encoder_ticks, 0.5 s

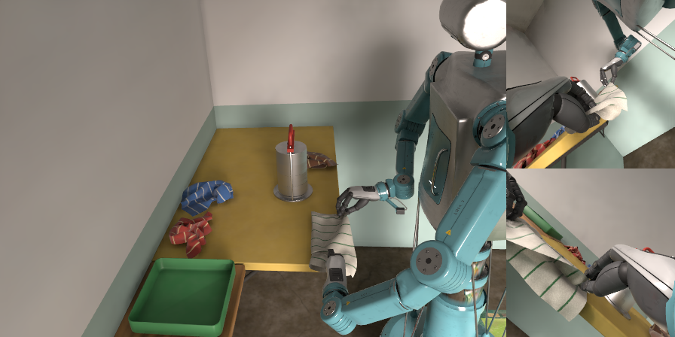R joints 19 38 -84 108 -67 -69 105, 374 -108 28, 66 10 -74, 74 11 67, 0, tips 14 39 124, 23 49 125, 4 47 125. L joints 36 33 -66 48 -20 73 48, 403 133 0, 6 -76 -64, -5 64 -77, 9, tips 17 -39 121, 21 -61 123, 4 -65 124. Torso joints 346. Base. Camera 447 1077 865, 15 -86 -48, -99 -13 -8
2262,2479,1088,3273,1283,1263,3246,0,14,39,124,23,49,125,4,47,125,2455,2418,1298,2589,1823,2877,2591,9,17,-39,121,21,-61,123,4,-65,124,346,0,0,2048

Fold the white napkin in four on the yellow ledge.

2262,2479,1088,3273,1283,1263,3247,0,17,56,118,20,37,120,5,42,123,2453,2433,1299,2630,1823,2852,2603,0,16,-43,120,21,-56,123,4,-59,124,346,0,0,2048
